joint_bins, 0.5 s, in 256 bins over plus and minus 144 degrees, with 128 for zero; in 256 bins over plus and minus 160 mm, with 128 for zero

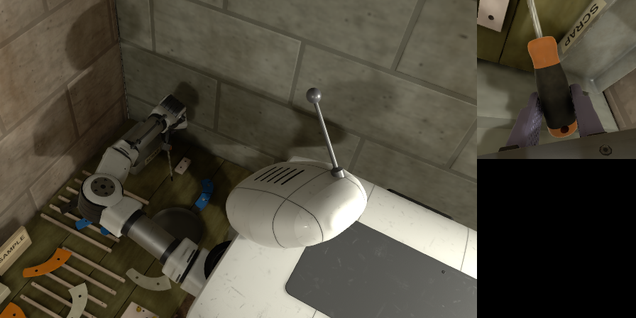R joints -5 103 96 94 -81 -64 -47, 723 -433 112, 35 -33 -88, 72 69 3, 32. Torso joints 583. Base. Camera 84 434 1237, 26 -60 -76, -87 -49 9

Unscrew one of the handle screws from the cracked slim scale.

132 133 132 134 149 116 87 70 129 128 128 128
